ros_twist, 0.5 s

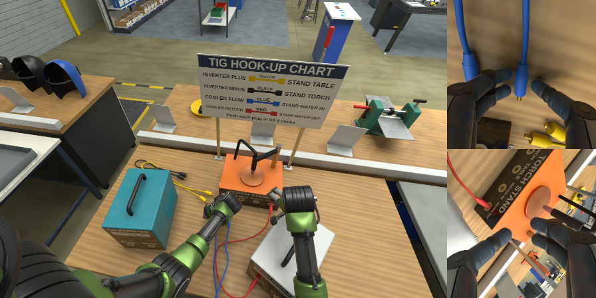R 525 -119 268, 62 30 -72, 40 67 62, 23, tips 0 -21 145, 12 19 147, -12 20 146. L 516 119 20, 15 -2 -99, -13 99 -3, 23, tips 0 20 145, 12 -20 147, -12 -20 146. Base. Camera 112 13 978, 66 11 -74, 17 -99 0

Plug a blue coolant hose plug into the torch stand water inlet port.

right_twist: {linear: {x: -0.001, y: 0.000, z: 0.000}, angular: {x: 0.00, y: 0.00, z: 0.00}}
right_gripper: {position: 0.023}
right_thumb: {thumb_x: 0.000, thumb_y: 0.000, thumb_z: 0.000}
right_index: {index_x: 0.000, index_y: 0.000, index_z: 0.000}
right_middle: {middle_x: 0.000, middle_y: 0.000, middle_z: 0.000}
left_twist: {linear: {x: 0.000, y: -0.001, z: -0.001}, angular: {x: 0.00, y: 0.00, z: 0.00}}
left_gripper: {position: 0.013}
left_thumb: {thumb_x: 0.000, thumb_y: -0.011, thumb_z: 0.000}
left_index: {index_x: 0.000, index_y: 0.012, index_z: -0.001}
left_middle: {middle_x: 0.000, middle_y: 0.008, middle_z: 0.000}
cmd_vel: {linear: {x: 0.000, y: 0.000}, angular: {z: 0.000}}
